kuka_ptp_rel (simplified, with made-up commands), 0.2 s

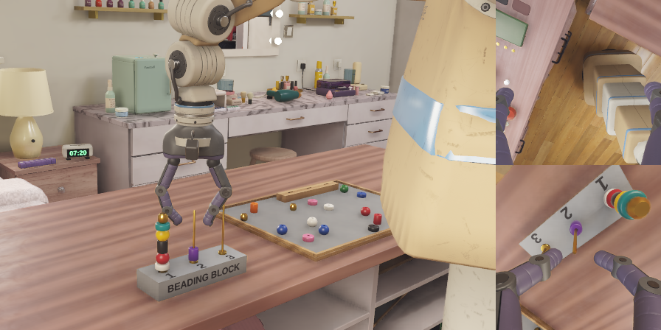R joints 96 15 -118 81 -64 9 135, 436 -190 100, 0 0 -100, 93 37 0, 31, tips 0 -24 146, 0 23 147. L joints 125 23 -122 78 -81 34 -132, 454 282 307, 0 0 -100, 0 -100 0, 126, tips 0 75 146, 0 -74 147. Torso joints 625. Base. Camera 55 604 410, 33 -91 -25, -93 -35 4

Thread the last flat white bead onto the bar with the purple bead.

R: PTP_REL {A1 4.93, A2 5.12, A3 0.64, A4 2.84, A5 -2.84, A6 3.62, A7 -5.46}
R: GRIP(31.4)
